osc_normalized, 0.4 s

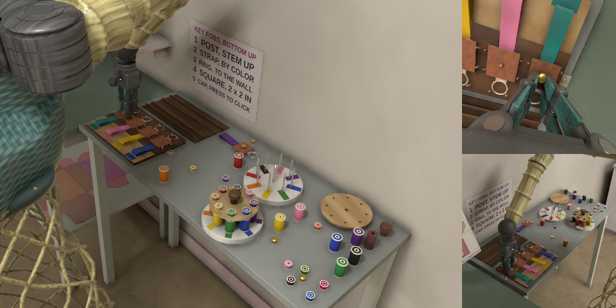R 644 245 40, -1 -1 -100, 16 99 -1, 16. Base. Camera -363 -900 905, 68 46 -57, 60 -79 7

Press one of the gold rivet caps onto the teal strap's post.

[-0.006, -0.002, -0.045, 0.000, 0.000, 0.000, 0.81, 0.000, 0.000, 0.000]
